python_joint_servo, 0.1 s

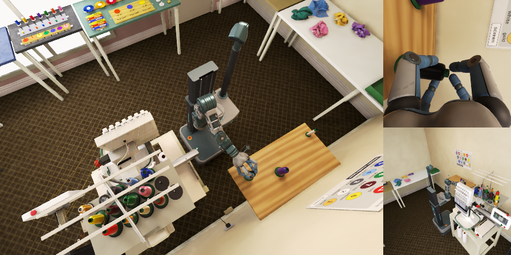R joints 84 -77 1 133 -20 -28 31, 594 -116 151, 95 20 -24, 32 -65 69, 40, tips 0 -40 157, 20 0 151, 0 20 151, -40 0 157. Torso joints 592. Base. Camera 525 -544 1338, -31 21 -93, 54 84 1
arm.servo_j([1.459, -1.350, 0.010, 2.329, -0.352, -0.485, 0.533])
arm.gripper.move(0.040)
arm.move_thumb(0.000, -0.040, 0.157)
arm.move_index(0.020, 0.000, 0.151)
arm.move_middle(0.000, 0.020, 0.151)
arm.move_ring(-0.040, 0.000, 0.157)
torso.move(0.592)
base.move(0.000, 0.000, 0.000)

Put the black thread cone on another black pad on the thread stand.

arm.servo_j([1.443, -1.339, -0.093, 2.272, -0.322, -0.336, 0.595])
arm.gripper.move(0.025)
arm.move_thumb(0.000, -0.026, 0.152)
arm.move_middle(0.000, 0.020, 0.150)
arm.move_ring(-0.019, -0.001, 0.150)
